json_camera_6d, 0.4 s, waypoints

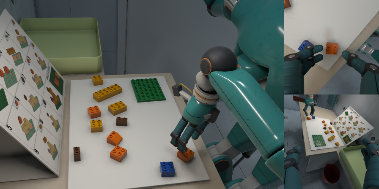R 96 -411 1080, -38 79 -49, -86 -49 -13, 126, tips 0 -75 146, 12 74 147, -12 74 147. L 116 115 744, -16 75 64, 72 -36 59, 40, tips 0 31 145, 12 -26 146, -12 -26 146. Base. Camera 586, 6 -81 -58
{"right": {"position": [0.096, -0.411, 1.080], "rotation": [0.343, -0.368, -0.864, -0.861, -0.492, -0.132], "gripper": 0.126, "thumb": [0.000, -0.075, 0.146], "index": [0.012, 0.074, 0.147], "middle": [-0.012, 0.074, 0.147]}, "left": {"position": [0.116, 0.115, 0.744], "rotation": [-0.675, -0.558, 0.483, 0.720, -0.357, 0.595], "gripper": 0.040, "thumb": [0.000, 0.031, 0.145], "index": [0.012, -0.026, 0.146], "middle": [-0.012, -0.026, 0.146]}, "base": [0.000, 0.000, 0.000]}

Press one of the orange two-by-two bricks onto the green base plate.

{"right": {"position": [0.096, -0.411, 1.080], "rotation": [0.343, -0.368, -0.864, -0.861, -0.492, -0.132], "gripper": 0.126, "thumb": [0.000, -0.075, 0.146], "index": [0.012, 0.074, 0.147], "middle": [-0.012, 0.074, 0.147]}, "left": {"position": [0.115, 0.119, 0.747], "rotation": [-0.676, -0.557, 0.483, 0.721, -0.364, 0.590], "gripper": 0.040, "thumb": [0.000, 0.029, 0.145], "index": [0.012, -0.027, 0.146], "middle": [-0.012, -0.027, 0.146]}, "base": [0.000, 0.000, 0.000]}
